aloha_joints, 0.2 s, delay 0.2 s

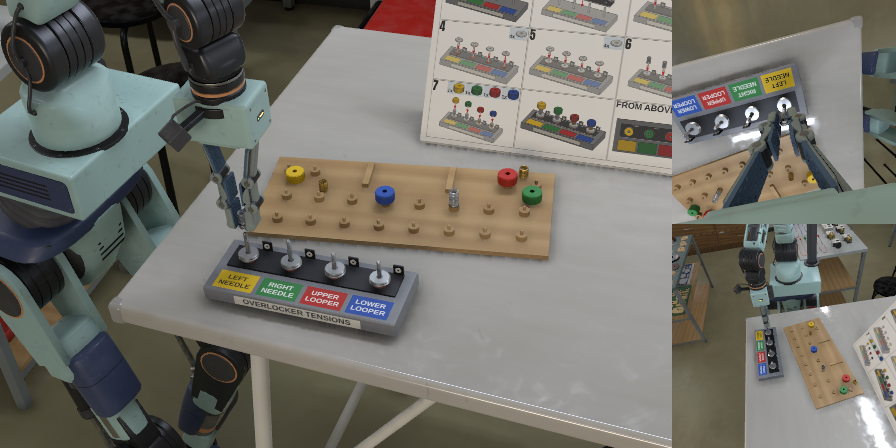R joints 7 7 -11 121 2 51 -116, 390 -105 103, 1 1 -100, -99 -13 -1, 12. Torso joints 397. Base. Camera 1003 -885 870, -40 66 -63, 88 46 -8
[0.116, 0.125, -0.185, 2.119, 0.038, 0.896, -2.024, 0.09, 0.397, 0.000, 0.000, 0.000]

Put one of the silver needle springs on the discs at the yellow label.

[0.121, 0.150, -0.184, 2.139, 0.046, 0.851, -2.035, 0.06, 0.397, 0.000, 0.000, 0.000]
